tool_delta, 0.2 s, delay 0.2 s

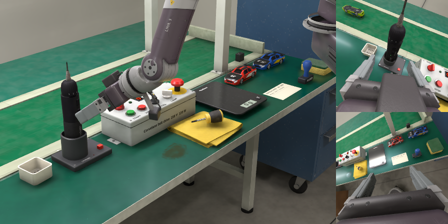R 518 426 1542, -58 73 35, 67 20 71, 94. L -177 550 1179, -72 61 34, 43 0 90, 92. Camera 1459, 0 43 90, 100 0 0

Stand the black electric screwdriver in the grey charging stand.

R500500500500500500500 L500500442500500500500
